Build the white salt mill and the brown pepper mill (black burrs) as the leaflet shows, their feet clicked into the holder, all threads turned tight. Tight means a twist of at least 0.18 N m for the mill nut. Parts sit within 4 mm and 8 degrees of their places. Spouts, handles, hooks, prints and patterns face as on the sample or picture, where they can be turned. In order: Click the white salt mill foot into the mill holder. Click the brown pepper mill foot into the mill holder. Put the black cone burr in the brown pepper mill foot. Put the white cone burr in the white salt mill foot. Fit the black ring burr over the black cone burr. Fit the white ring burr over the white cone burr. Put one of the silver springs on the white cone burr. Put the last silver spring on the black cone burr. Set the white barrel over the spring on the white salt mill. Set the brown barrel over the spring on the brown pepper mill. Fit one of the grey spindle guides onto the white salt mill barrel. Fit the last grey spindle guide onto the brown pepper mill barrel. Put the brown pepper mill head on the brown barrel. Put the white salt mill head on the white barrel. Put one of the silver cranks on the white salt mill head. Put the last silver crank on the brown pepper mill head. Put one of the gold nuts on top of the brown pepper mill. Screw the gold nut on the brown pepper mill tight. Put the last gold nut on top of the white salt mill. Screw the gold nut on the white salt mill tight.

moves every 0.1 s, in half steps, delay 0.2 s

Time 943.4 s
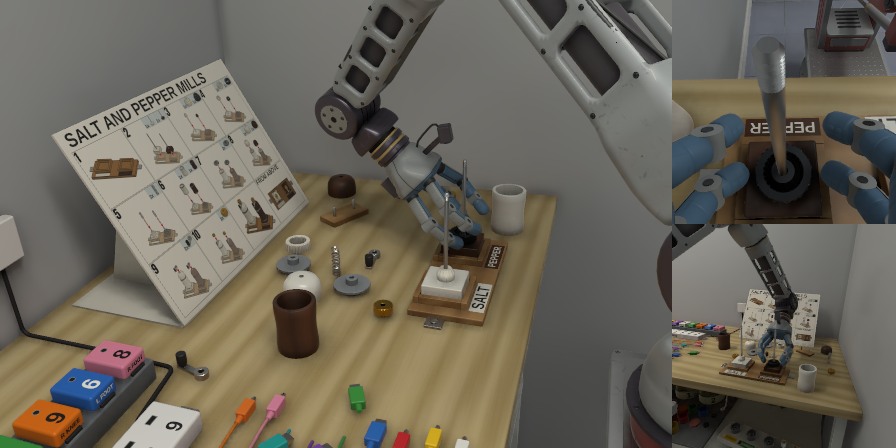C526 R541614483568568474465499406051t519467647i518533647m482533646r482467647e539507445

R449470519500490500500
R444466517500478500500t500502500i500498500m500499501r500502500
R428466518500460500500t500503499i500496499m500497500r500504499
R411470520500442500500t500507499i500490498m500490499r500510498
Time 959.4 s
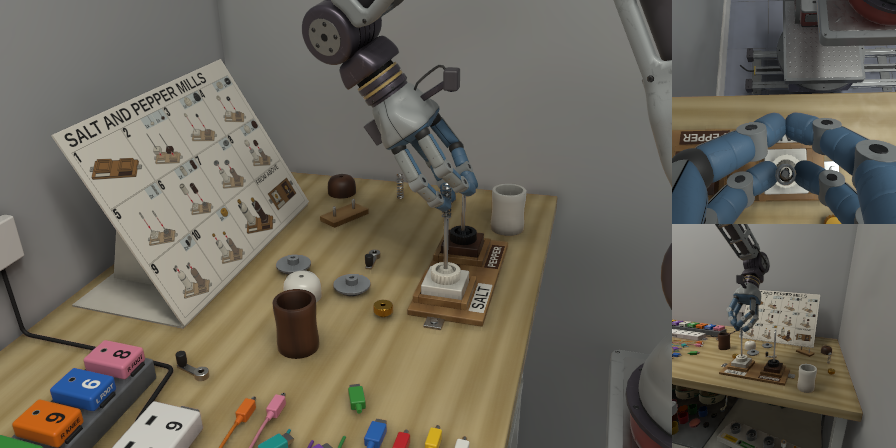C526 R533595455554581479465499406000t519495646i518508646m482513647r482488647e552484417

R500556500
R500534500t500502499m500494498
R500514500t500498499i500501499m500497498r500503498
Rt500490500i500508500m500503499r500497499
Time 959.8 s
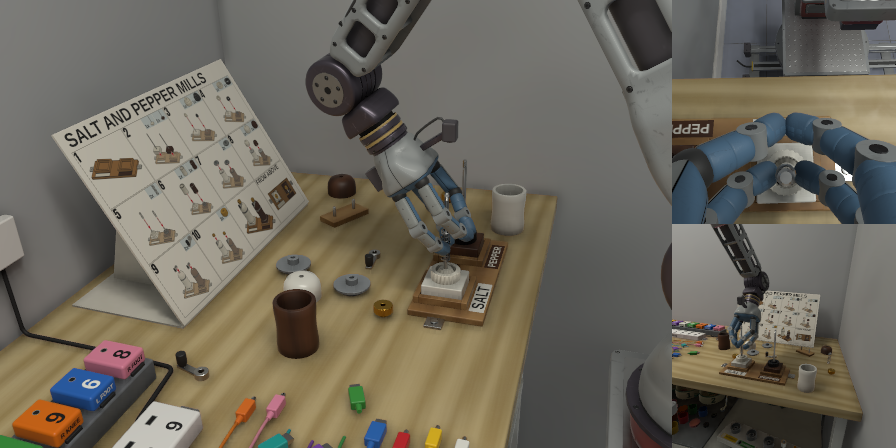C526 R534606455554581479465499406000t519495646i518508646m482513647r482488647e547488422

Rt500485501i500513501m500506500r500492500
R500500500m500507500r500492500
hold
Rm500502500
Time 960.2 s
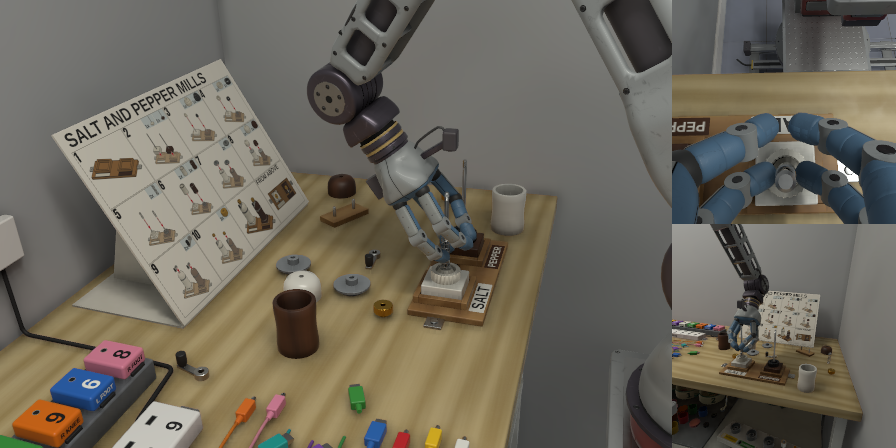C526 R533608455554581479465499406017t519484646i518516646m482517646r482484647e547488422

Ri500501500
hold
Rt500501500i500499500
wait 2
R500478500
R500456500
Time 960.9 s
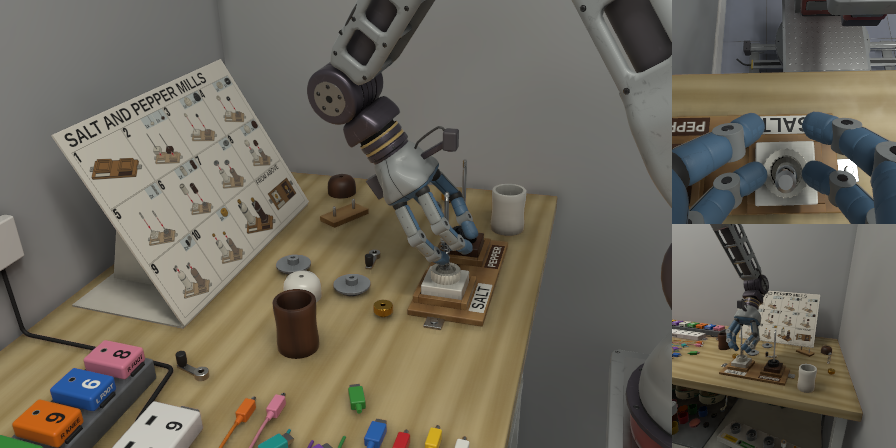C526 R534608455554581479465499406024t519480647i518520647m482520646r482480647e547488422

R500442500
R500444500
R500444500
R500446500
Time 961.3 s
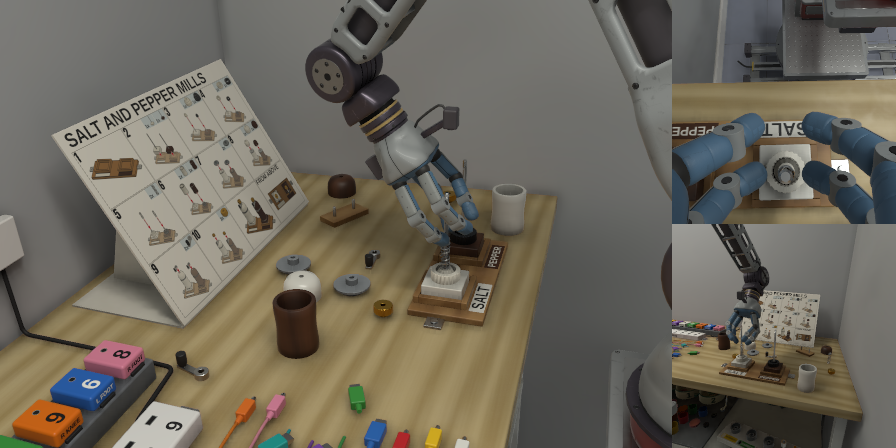C526 R533598455554582479465499406024t519480647i518520647m482520646r482480647e551484418

R500444500
R500444500
R500446506
R498450518500498500500t500501500i500499500m500499500r500502500
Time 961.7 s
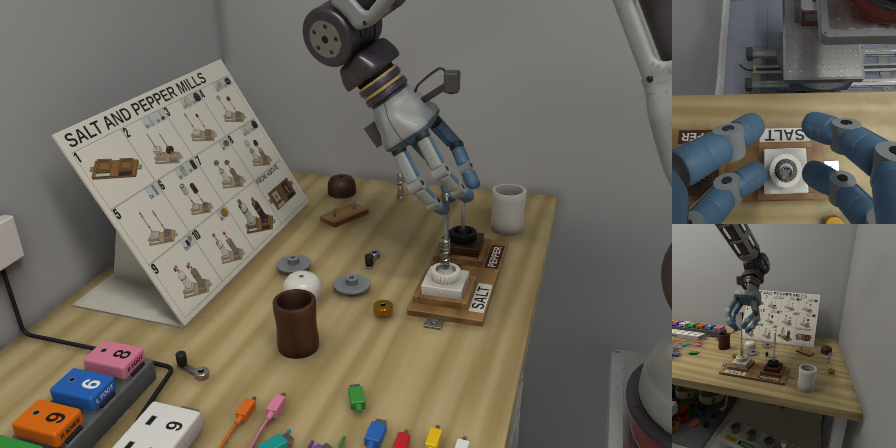C526 R533586455554582479465499406024t519480647i518520647m482520646r482480647e555481414

R496462547500496500500t500503499i500495499m500496499r500504499
R492478580501492498500t500507498i500490497m500491497r500509497
R488500610501490498500t499500500i500499500m500499500r500501500
R487514624500488500500t500498501i500503501m500502501r500498501
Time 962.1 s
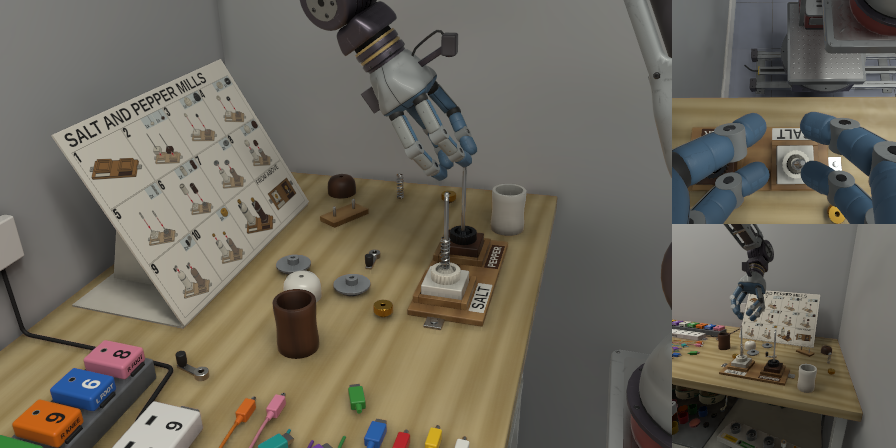C526 R533578464554582481467499405017t519483646i518516646m482517645r482483646e556482416

R489528631500486500500
R489534631500484500500
R487540631502484501500i500501500
R486544628502482501500
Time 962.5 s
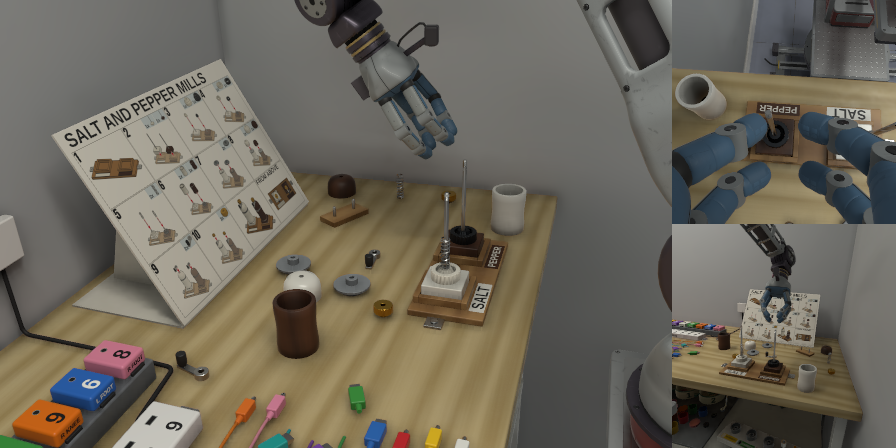C526 R530584493556581486477498403021t519482647i518518647m482518646r482482647e549492432

R486548626502482501500
R486552626502482501500
R489556625502484501500
R488562623502484501500
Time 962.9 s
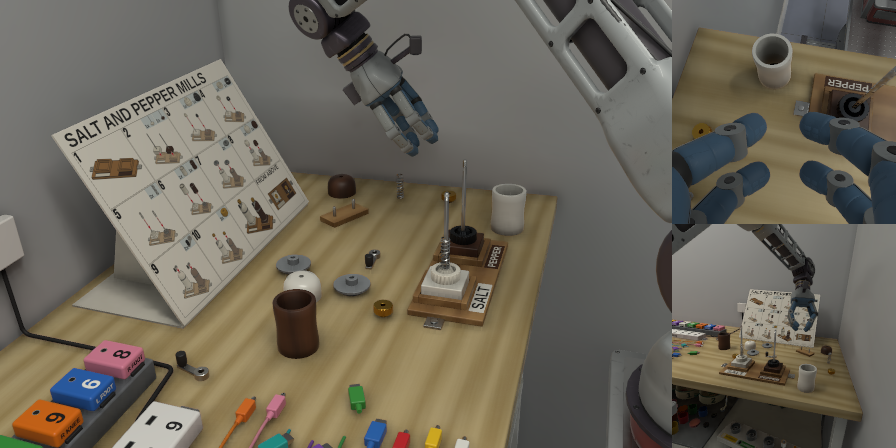C526 R527593519557582492489499401021t519481647i518518647m482518646r482482647e543508448

R488568616502486501500
R488570604502488501500
R492562573502492501500
R496548543502494501500
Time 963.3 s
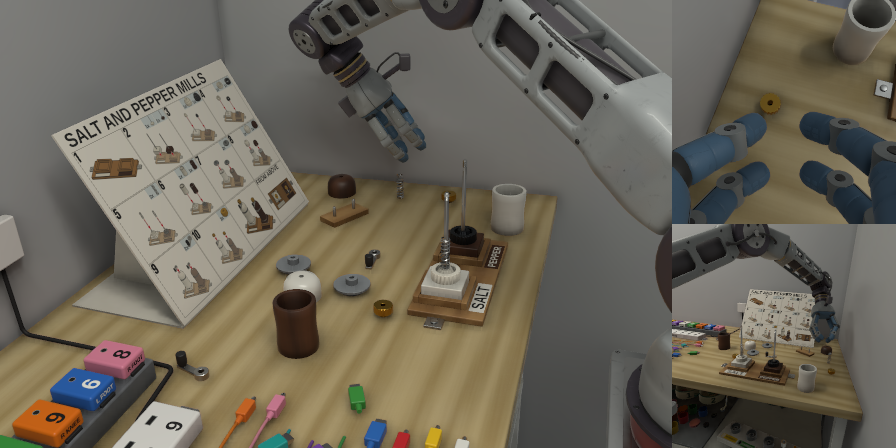C526 R525605539557582497496499400021t519481647i518518647m482518646r482482647e538530463

R496528518
hold
hold
hold
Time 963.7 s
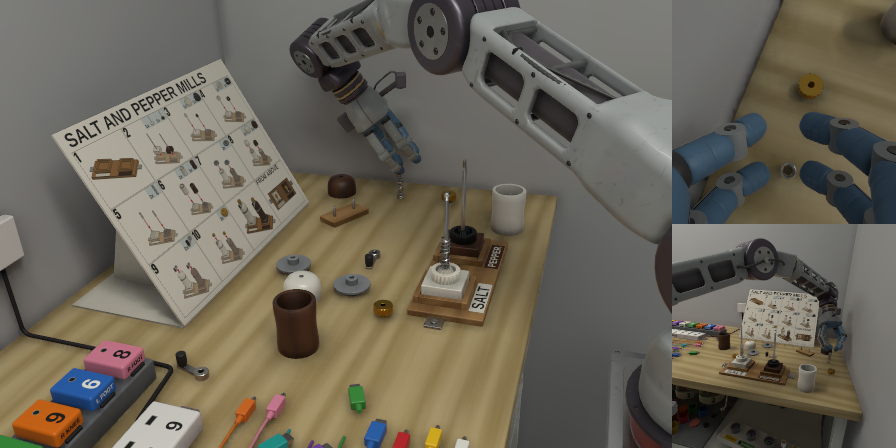C526 R525611545557582499499499400021t519481647i518518647m482518646r482482647e537539467

R501512496
R504524495
R501532496
R501530498
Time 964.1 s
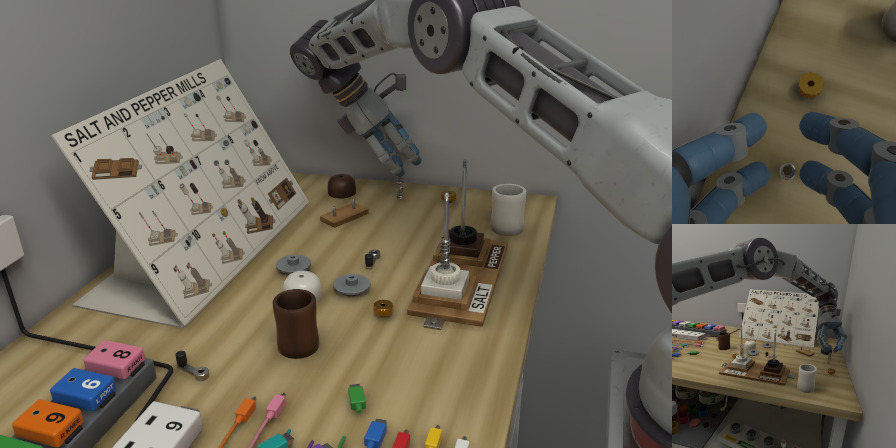C526 R525614544557582499499499400021t519481647i518518647m482518646r482482647e537538467

R500528500
R500524500t500502500i500498500m500499500r500502500
R500516500t500506500i500495500m500495500r500505500
R500508500i500495500
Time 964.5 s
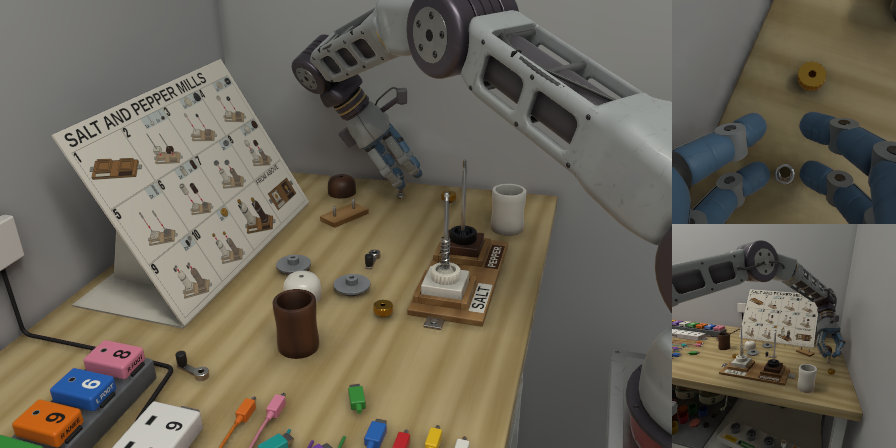C526 R525619544557582499499499400021t519482647i518518647m482518646r482482647e537541467

Rt500506500i500495500r500505500
Rt500506500i500495500m500495500r500505500
Rt500506500i500495500m500495500r500505500
Rt500506500i500495500m500501500r500501500
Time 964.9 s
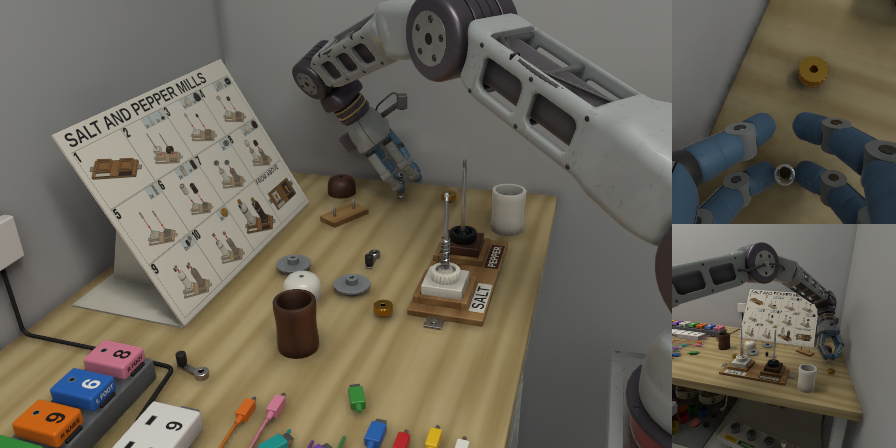C526 R525620544557582499499499400008t519489647i518513647m482514647r482487647e537541468

Rt500505500i500494500m500501500
Ri500494500r500500499
Rt500503498i500495497m500491497r500508497
hold
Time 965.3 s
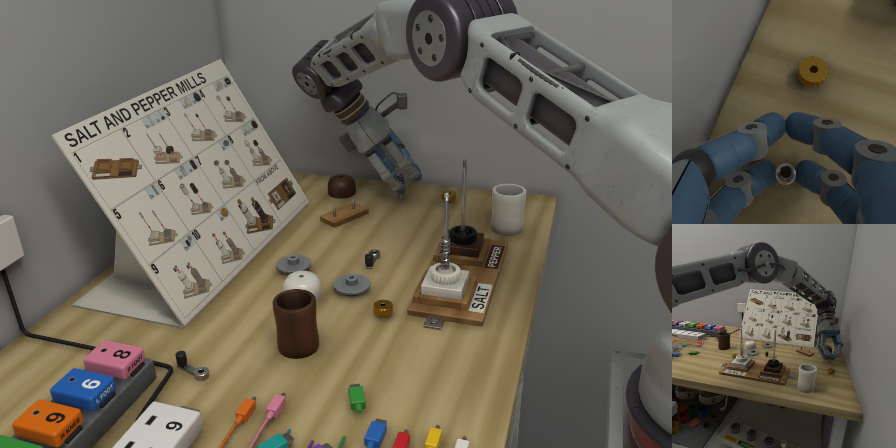C526 R525620544557582499499499400000t519494647i518508648m482515647r482487647e537541468

Ri500496497m500492498
Rm500493498
R500498500
R500484500
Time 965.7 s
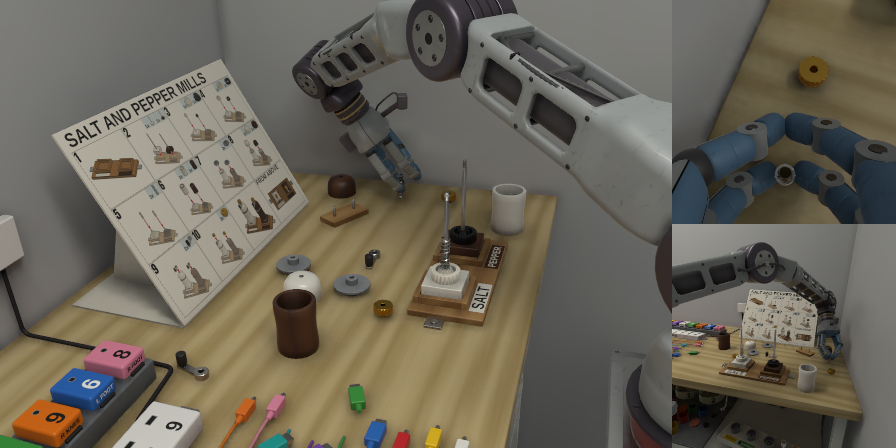C526 R525620544557582499499499400000t519495646i518507646m482513647r482488647e537541468

R501464496
R507438479501504498500
R512418458499510497500
R519406432500514500500
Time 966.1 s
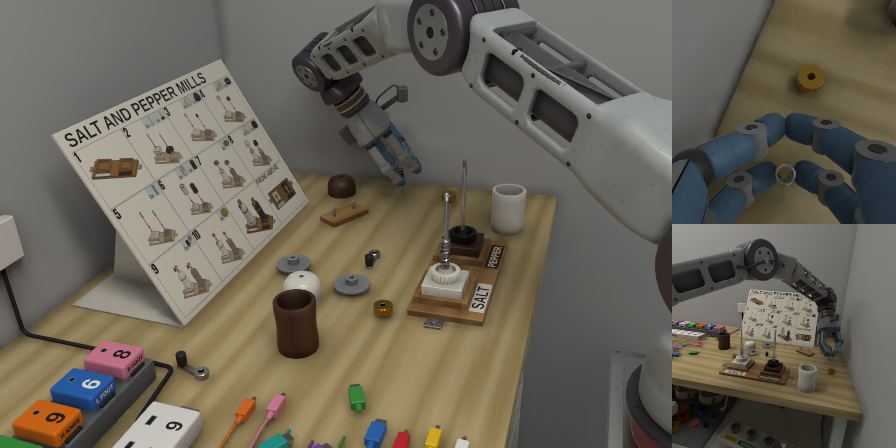C526 R526614543557582499498499400000t519495646i518507646m482513647r482488647e537536466

R525408415500516500500
R530414405500516500500
R532422401498518499500
R534428395498520499500
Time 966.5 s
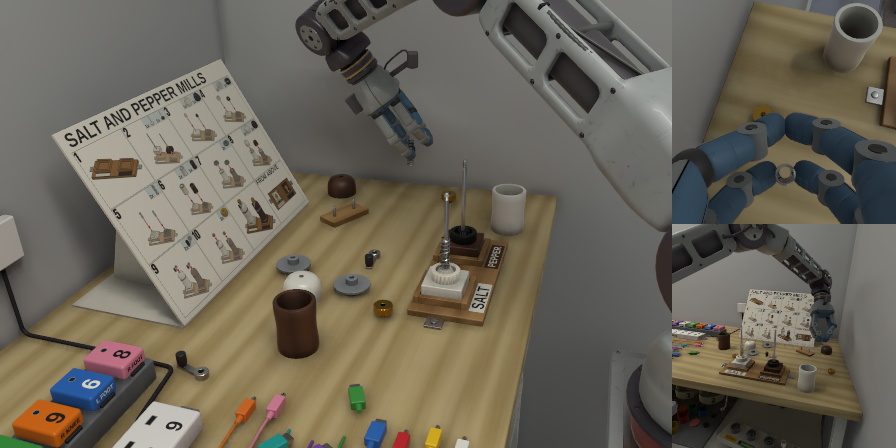C526 R530596527557582493488500401000t519495646i518508646m482513647r482488647e543515455

R533432391498520499500
R534438389498520499500
R536444388498520499500
R533458391498516499500
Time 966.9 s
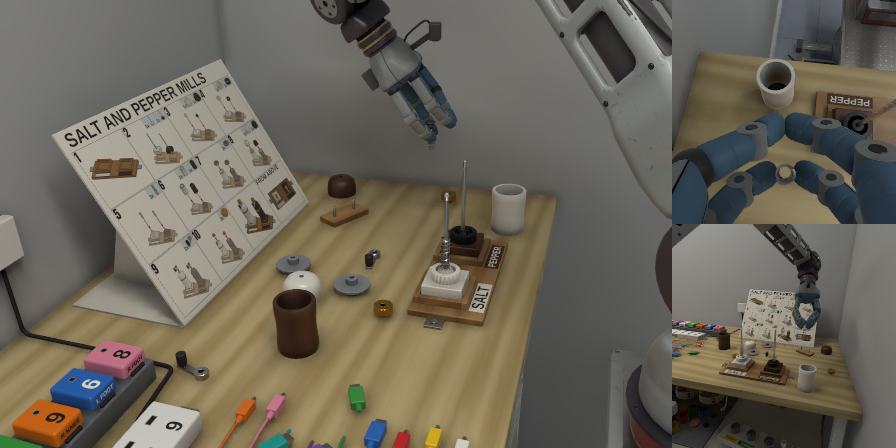C526 R538580502556582485474500404000t519495646i518507646m482513647r482488647e551496440

R531472398500514500500
R521496427
R514512458498506499500
R505516485
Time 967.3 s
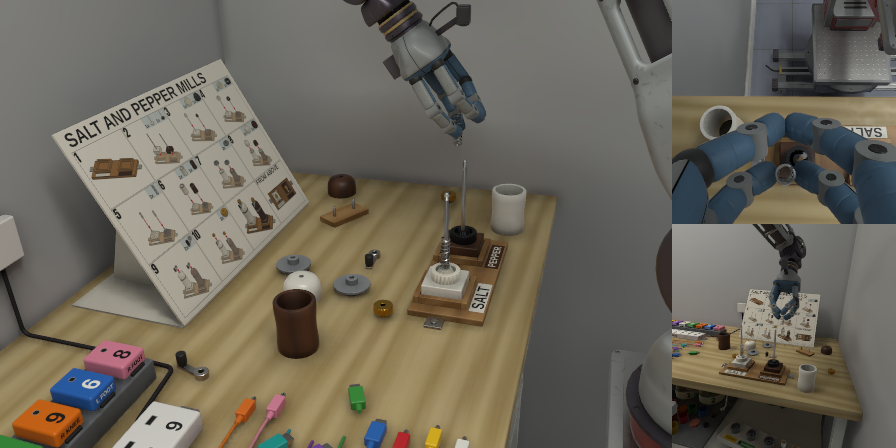C526 R544576484554582481466500406000t519495646i518507646m482513647r482488647e558485426

Ri500497499
Rt500502499
hold
R500502500
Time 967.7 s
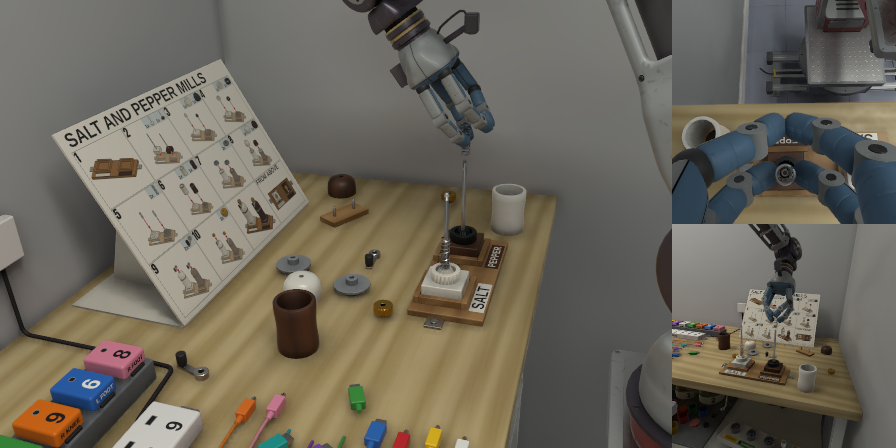C526 R544577483554582479465499406000t519495646i518508646m482513647r482488647e558485425

R500508500
R500514500
R499518502
R500518500t500503499i500496498
hold
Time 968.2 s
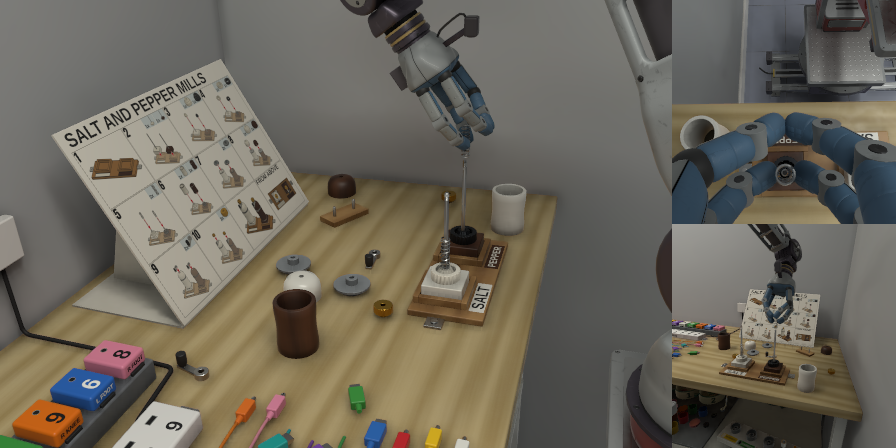C526 R544579483554581479465499406000t519495646i518508646m482513647r482488647e558486426

hold
hold
R499528502t500502499
R499558502
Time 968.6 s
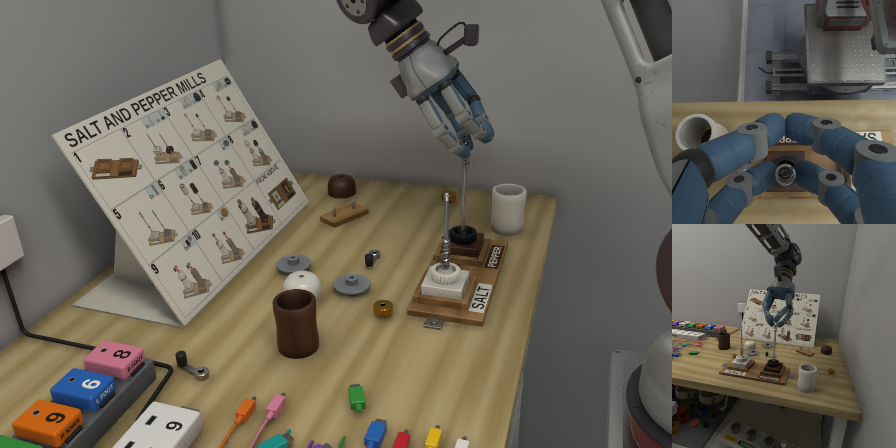C526 R544581483554581479465499406000t519495646i518508646m482513647r482488647e557486427

R500580500
R501584498i500497499
R500584500
R500576500
